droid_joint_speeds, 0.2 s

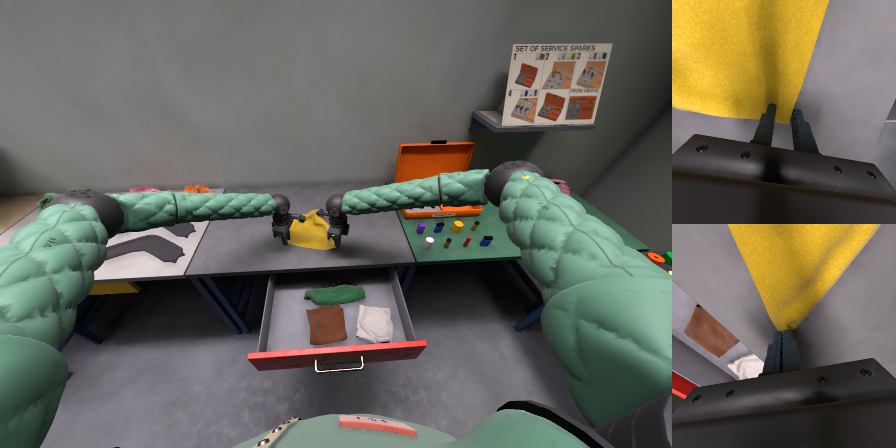R joints 80 29 -109 93 79 -67 3, 770 -69 850, 0 0 -100, 90 -43 0, 1. L joints 78 32 -109 82 82 -63 -53, 838 156 814, 0 0 -100, -96 30 0, 23. Torso joints 817. Base. Head -5 44. Camera 149 -7 1579, 71 -6 -70, -9 -100 0

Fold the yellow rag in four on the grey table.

[0.00, 0.00, 0.00, 0.00, 0.00, 0.00, 0.00, 1.00, 0.00, -0.01, 0.01, -0.02, -0.01, 0.00, 0.00, 0.85, 0.000, 0.000, 0.000, 0.00, 0.00, 0.00]
